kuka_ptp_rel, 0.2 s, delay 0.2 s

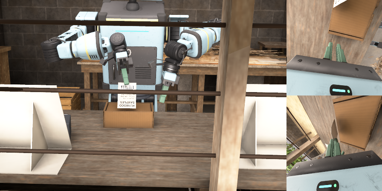R joints 95 23 -80 115 -140 85 -7, 515 -9 179, 65 21 -73, -75 -1 -66, 0. L joints 117 33 -109 86 106 -64 -40, 550 142 119, 3 -24 -97, -100 -2 -3, 13. Torso joints 468. Base. Camera 1903 64 491, -97 0 -26, 0 100 1

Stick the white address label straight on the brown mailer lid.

R: PTP_REL {A1 -0.03, A2 -0.09, A3 -0.05, A4 -0.05, A5 -0.06, A6 0.01, A7 0.05}
R: GRIP(0.0)
